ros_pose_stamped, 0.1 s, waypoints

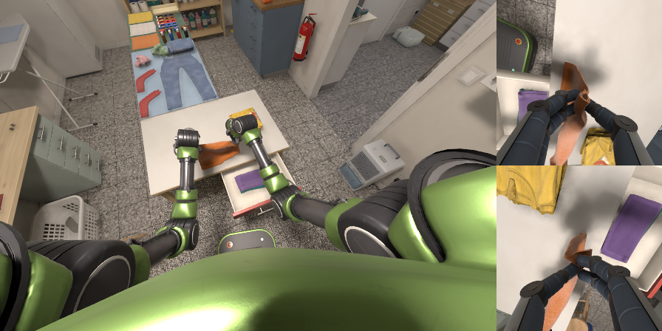R 630 -14 1008, 13 6 -99, -80 -59 -14, 0, tips 0 -9 144, 12 4 146, -12 4 145. L 604 181 1005, 14 -2 -99, 94 32 12, 0, tips 0 10 145, 12 -7 147, -12 -7 147. Base. Head -9 63. Camera 97 -9 1743, 45 -7 -89, -15 -99 0
right_pose: {position: {x: 0.6303, y: -0.0141, z: 1.0080}, orientation: {x: -0.890, y: 0.451, z: -0.047, w: 0.055}}
right_gripper: {position: 0.0000}
right_thumb: {thumb_x: 0.0000, thumb_y: -0.0086, thumb_z: 0.1440}
right_index: {index_x: 0.0115, index_y: 0.0045, index_z: 0.1462}
right_middle: {middle_x: -0.0115, middle_y: 0.0039, middle_z: 0.1448}
left_pose: {position: {x: 0.6040, y: 0.1811, z: 1.0052}, orientation: {x: 0.583, y: 0.809, z: 0.033, w: 0.060}}
left_gripper: {position: 0.0000}
left_thumb: {thumb_x: 0.0000, thumb_y: 0.0097, thumb_z: 0.1455}
left_index: {index_x: 0.0115, index_y: -0.0068, index_z: 0.1471}
left_middle: {middle_x: -0.0115, middle_y: -0.0065, middle_z: 0.1471}
base: {forward: 0.0000, left: 0.0000, turn_left: 0.000}
head: {pan: -0.152, tilt: 1.100}

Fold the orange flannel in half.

right_pose: {position: {x: 0.5908, y: -0.0215, z: 1.0393}, orientation: {x: -0.885, y: 0.462, z: -0.029, w: 0.043}}
right_thumb: {thumb_x: 0.0000, thumb_y: 0.0156, thumb_z: 0.1293}
right_index: {index_x: 0.0115, index_y: -0.0161, index_z: 0.1347}
right_middle: {middle_x: -0.0115, middle_y: -0.0125, middle_z: 0.1361}
left_pose: {position: {x: 0.5649, y: 0.1735, z: 1.0368}, orientation: {x: 0.579, y: 0.814, z: 0.022, w: 0.050}}
left_thumb: {thumb_x: 0.0000, thumb_y: -0.0194, thumb_z: 0.1283}
left_index: {index_x: 0.0115, index_y: 0.0163, index_z: 0.1346}
left_middle: {middle_x: -0.0115, middle_y: 0.0165, middle_z: 0.1344}
base: {forward: 0.0001, left: 0.0005, turn_left: 0.000}
head: {pan: -0.160, tilt: 1.100}
